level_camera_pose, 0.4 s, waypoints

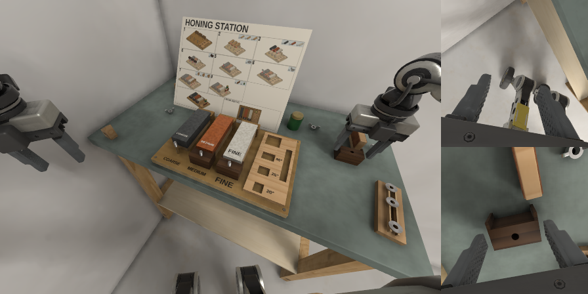R 370 339 293, 1 100 0, 92 -1 -39, 71. L -335 270 204, 0 100 0, 94 0 34, 58. Base. Head -5 48. Camera 382, 0 75 67, 100 0 0
R592585323501600500592499461071 L416567301500600500594500534058 B500500500 E500500

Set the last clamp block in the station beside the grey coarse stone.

R592589323501600500592499461071
